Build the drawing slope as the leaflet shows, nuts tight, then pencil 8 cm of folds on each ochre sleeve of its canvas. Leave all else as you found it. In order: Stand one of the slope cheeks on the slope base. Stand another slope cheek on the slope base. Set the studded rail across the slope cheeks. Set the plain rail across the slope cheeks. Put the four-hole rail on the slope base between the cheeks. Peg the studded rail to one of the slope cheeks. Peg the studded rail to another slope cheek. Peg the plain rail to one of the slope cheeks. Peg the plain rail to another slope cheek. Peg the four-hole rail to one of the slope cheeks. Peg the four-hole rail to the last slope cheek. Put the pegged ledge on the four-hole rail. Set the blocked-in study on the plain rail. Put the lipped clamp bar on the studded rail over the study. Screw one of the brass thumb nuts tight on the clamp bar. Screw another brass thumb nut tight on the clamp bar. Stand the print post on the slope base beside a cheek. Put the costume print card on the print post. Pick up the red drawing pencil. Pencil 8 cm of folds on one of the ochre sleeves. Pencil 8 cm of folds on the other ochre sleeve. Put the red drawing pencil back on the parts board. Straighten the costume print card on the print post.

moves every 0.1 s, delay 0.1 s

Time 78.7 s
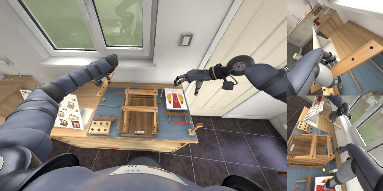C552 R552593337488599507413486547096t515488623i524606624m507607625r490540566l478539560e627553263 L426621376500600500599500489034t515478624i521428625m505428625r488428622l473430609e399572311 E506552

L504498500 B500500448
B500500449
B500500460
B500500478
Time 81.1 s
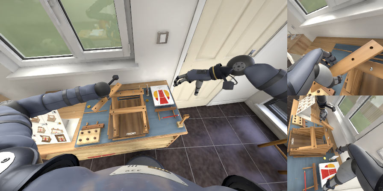C552 R552593337488599507413486547096t515488623i524606624m507607625r490540566l478539560e627553262 L432629349507599515580503440034t515478624i521428625m505428625r488428622l473430609e377573292 E506552

L531520472505517502500
L534521472506518503500
L535522471505518504500
L536522469504517504500e516521504
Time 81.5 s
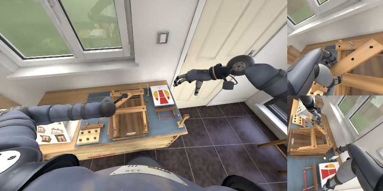C552 R552593337488599507413486547096t515488623i524606624m507607625r490540566l478539560e627553262 L448639335508597521558513420034t515478624i521428625m505428625r488428621l473430609e381583290 E506552

L535522467504517505500e520521506
L533523465503517507500e522523505
L530523463502517508500e523524503
L526522460500516508500e522523501
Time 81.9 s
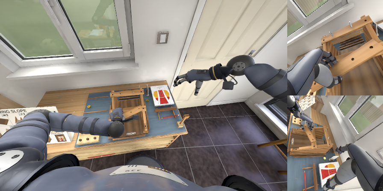C552 R552593337488599507413486547096t515488623i524606624m507607625r490540566l478539560e627553262 L462649320504597524534521408034t515478624i521428625m505428625r488428621l473430609e390593292 E506552

L520522462499515508500e519520499
L513522467499513508500e516516497
L507516478499509506500
L502507491t500480495m500506499
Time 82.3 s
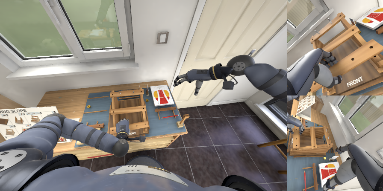C552 R552593338488599507413486547096t515488623i524606624m507607625r490540566l478539560e627553262 L469658306498597523513523404034t515478624i521428625m505428625r488428621l473430609e397600291 E506552

L500501498499501500500
hold
hold
L500503502499500500500
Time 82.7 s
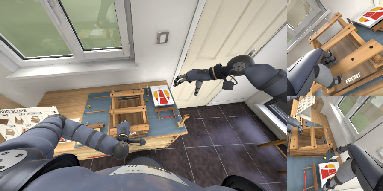C552 R552593337488599507413486547096t515488623i524606624m507607625r490540566l478539560e627553262 L469658305498597522512522403034t515478624i521428625m504428625r488428621l473430609e397600291 E506552

L499508505498501500500t500481495r500503500
L498511507498501499500
L499512507t500482495i499508498
L499509507499500500500
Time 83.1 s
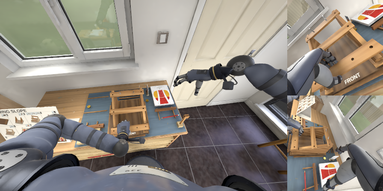C552 R552593337488599507413486547096t515488623i524606624m507607625r490540566l478539560e627553262 L468663308498598520512520403034t515478624i521428625m504428625r487428622l473430609e396600291 E506552

L499503507r501504499
L499502505504500501500t500481495i500509498
L499504501512500501500t501478494i500510498e508508498
L500506499515500501500t501475493
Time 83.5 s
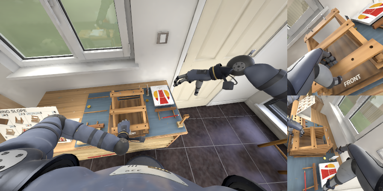C552 R552593338488599507413486547096t515488623i524606624m507607625r490540566l478539560e627553262 L468665310497596527511527404034t515479624i521429625m504429625r488429622l473430609e397601291 E506552

L500506499513500502500
L500504499508500501500
L500503500504500500500
hold
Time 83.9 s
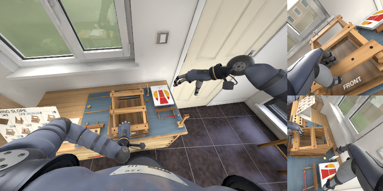C552 R552593338488599507413486547096t515488623i524606624m507607625r490540566l478539560e627553262 L468666309496592540511540409034t515478624i521429625m504428625r488429622l473430609e400604289 E506552

Lt501477494
hold
Lt501478494i500509498
L500502500499500500500t501480495i500508499r500503499
L500501500t500490498i500504499m500503499r500501500
L500500500t500501500i499500500m500499500r500499500
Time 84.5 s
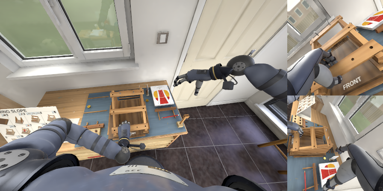C552 R552593338488599507413486547096t515488623i524606624m507607625r490540566l478539560e627553262 L468666309496592540511540409034t515478624i521428625m504428625r488428621l473430609e400605289 E506552

Lt500502500i500499500m500499500r500498500l500498500
Lt500503500i500497500m500497500r500497500l500496500
L500499499t500503500i500496500m500496500r500496500l500495500
L500498498t500508500i500492500m500492500r500492500l501490500
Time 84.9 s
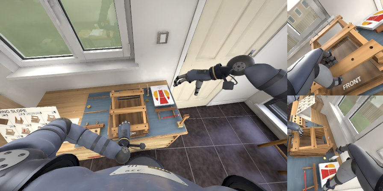C552 R552593337488599507413486547096t515488623i524606624m507607625r490540566l478539560e627553262 L468666309496592540511540409040t515481624i521426625m504426625r488426622l473428609e400604289 E506552

L500492496t500506500i500494500l500491500
L500484493l500492500
L501479491e495501494
L502479490e494505488
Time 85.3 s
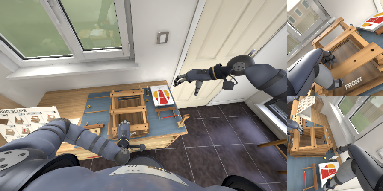C552 R552593337488599507413486547096t515488623i524606624m507607625r490540566l478539560e627553262 L468660306496592539511540409053t515488624i521419625m504419625r488419621l473417610e399604287 E506552

L501477492e493506485
L500474496e491504485
L500480500e493502488
L500491501i500499500
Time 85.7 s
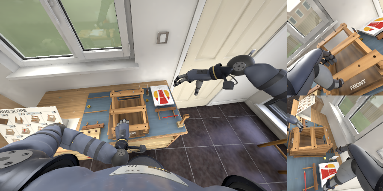C552 R552593338488599507413486547096t515488623i524606624m507607625r490540566l478539560e627553262 L469650305496592539511539409053t515488624i521419625m504419625r488419621l473416610e395606282 E506552

hold
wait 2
Lt500501501i500498501
Lt500506501i501492501m500495500r500507498l500502500
Lt500515501i502484501m501487501r500524487l502520497
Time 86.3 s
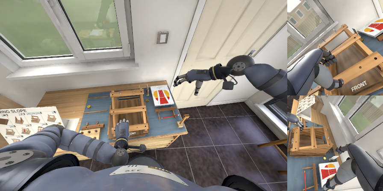C552 R552593337488599507413486547096t515488623i524606624m507607625r490540566l478539560e627553262 L469650305496592539511540409058t515490625i521416626m504418625r488420621l473417610e395606281 E506552

Lt500520499i502483500m502480501r501540465l506540481
Lt500518498i502485498m502480500r502532451l506541460
Li501492498m501487499r501515460l502524456
Ll501506473
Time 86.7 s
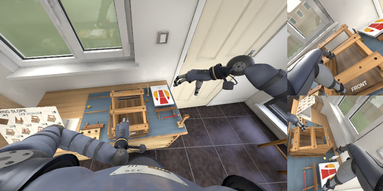C552 R552593337488599507413486547096t515488623i524606624m507607625r490540566l478539560e627553262 L469650305496592539511540409095t515510624i523397625m506397626r489460579l478461581e395606281 E506552

Lr501500494l501499490
Lt500497501i500502501m500501500r501500498l501499495
L492501506498501500500t500487502i500511501m500509500
L478503515496501498500t500484501i500512501m500512500
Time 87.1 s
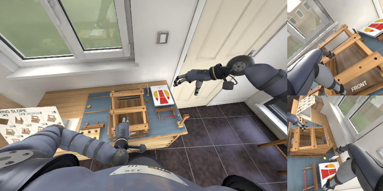C552 R552593337488599507413486547096t515488623i524606624m507607625r490540566l478539560e627553262 L467650306496592538510539408095t515508624i523399626m506396626r490460566l479462560e393605281 E506552

L465505516495502497500i500511499m500511499
L456508508494503497500t500491499i500509499m500511499e456459489
L453509500494503498500t500488500i500511500m500512500
L453508495494503498500t500485500i500513500m500512500
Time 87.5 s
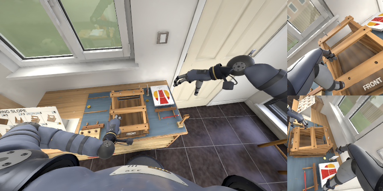C552 R552593337488599507413486547096t515488623i524606624m507607625r490540566l478539560e627553262 L450653309501595530508530405064t515492624i523414625m506412625r490460566l479461559e376588277 E506552

L453508493493504499500t500487500i500513500m500512500
L453508494493506500500t500490500i500512500m500512500
L452508497493507500500t500491500i500511500m500512500
L452509500493508501500t500493500i500504500m500511500
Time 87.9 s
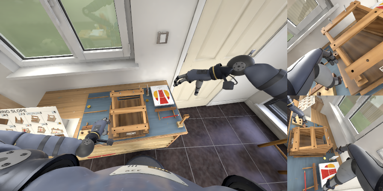C552 R552593338488599507413486547096t515488623i524606624m507607625r490540566l478539560e627553262 L429657307503598520500520402034t515477624i523429625m506427625r490460566l479461559e362568265 E506552

L454511502492509502500t500497500i500505500m500505500
L455514504490510502500t500501500i501500500m501500500
L462517506490511503500t501493498i500505499m500503499r500500499l500499499
L472520505491511503500t500499500i501500500m500501500r499500500l500499500
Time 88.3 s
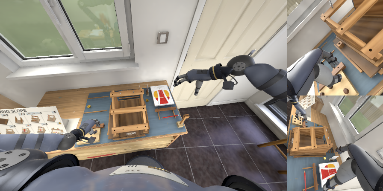C552 R552593338488599507413486547096t515488623i524606624m507607625r490540566l478539560e627553262 L410664308502600506485506401026t515474624i524433625m507432625r490460566l479461559e358556258 E506552

L483516503493508502500t501492498i499504499m499504499r500500499l500500499
L494507502497503501500t501487496i499507498m500507498r500500497l500500498
Lt500498500i500501500m500501500r501500500l500500501
Lt500495499i500502500m500503499r500500498l500500499
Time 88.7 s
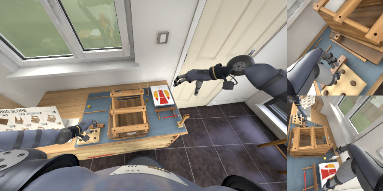C552 R552593337488599507413486547096t515488623i524606624m507607625r490540566l478539560e627553262 L406668309500600500478500402009t516463621i523439624m506438624r490460564l479461558e358556258 E506552

Lt499510503i501496502m500496502r500500502l500500502
Li500497501
hold
hold
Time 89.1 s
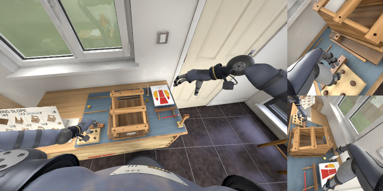C552 R552593338488599507413486547096t515488623i524606624m507607625r490540566l478539560e627553262 L406668309500600500478500402020t515471624i524435625m506435625r490460566l478461560e358556258 E506552

hold
Le500501496
hold
Le500502496
hold
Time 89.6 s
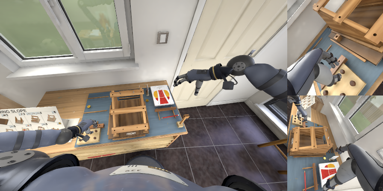C552 R552593338488599507413486547096t515488623i524606624m507607625r490540566l478539560e627553262 L406668309500600500478500402023t515472624i523434625m506434625r490460566l478461560e358557257 E506552

Le500503496
hold
Le500504494
hold
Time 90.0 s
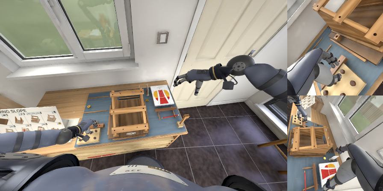C552 R552593337488599507413486547096t515488623i524606624m507607625r490540566l478539560e627553262 L406668309500600500478500402023t515472624i523434625m506434625r490460566l478461560e358558256 E506552

Le500503495
Le500504494
Le500505492
hold
